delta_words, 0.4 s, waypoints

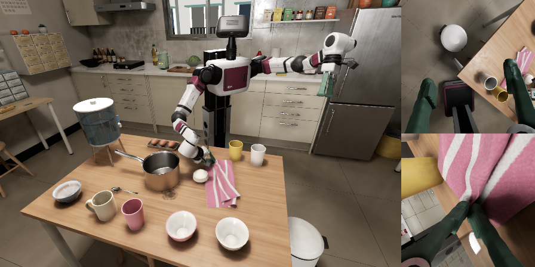R 40 657 853, 58 67 46, -72 68 -9, 1. L 529 286 810, -10 94 -31, -72 -29 -63, 100. Camera 687, -2 50 87, 100 3 0

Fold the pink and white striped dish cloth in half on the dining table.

R right 2 near 1 tipaway 0 close 1 L right 0
